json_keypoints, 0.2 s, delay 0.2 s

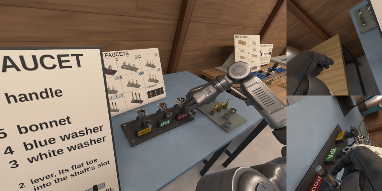R 259 -539 95, 39 -12 -91, 23 97 -3, 14, tips 15 26 125, 15 68 126, 6 42 71, -10 40 63, -21 39 58. L 339 268 237, 0 0 -100, -100 0 0, 96, tips 15 12 123, 21 -106 124, 4 -106 125, -13 -107 122, -28 -104 102. Base. Head -45 29. Camera 128 -65 440, 55 -61 -57, -69 -71 10
{"right": {"points": [212.4, -523.7, 205.1, 254.8, -555.0, 95.9, 262.5, -522.1, 94.7], "thumb": [15.0, 26.1, 124.6], "index": [15.2, 67.5, 125.6], "middle": [6.4, 42.3, 71.5], "ring": [-10.1, 40.1, 63.2], "little": [-21.4, 39.0, 58.2]}, "left": {"points": [339.0, 268.3, 357.3, 281.3, 268.0, 237.1, 397.3, 268.2, 237.4], "thumb": [15.1, 12.0, 123.1], "index": [21.1, -105.7, 124.2], "middle": [4.0, -106.2, 125.3], "ring": [-12.5, -106.9, 121.5], "little": [-28.1, -104.4, 102.2]}, "base": [0.0, 0.0, 0.000], "head": [-0.778, 0.504]}

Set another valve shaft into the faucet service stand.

{"right": {"points": [171.0, -512.6, 205.1, 213.3, -544.1, 96.0, 221.1, -510.9, 94.8], "thumb": [14.8, 26.2, 124.6], "index": [15.3, 67.4, 125.6], "middle": [6.4, 42.8, 73.4], "ring": [-10.0, 40.0, 66.2], "little": [-21.4, 39.0, 59.6]}, "left": {"points": [338.8, 268.3, 357.3, 281.3, 268.0, 237.1, 397.2, 268.2, 237.5]}, "base": [0.1, -0.2, 0.000], "head": [-0.776, 0.504]}
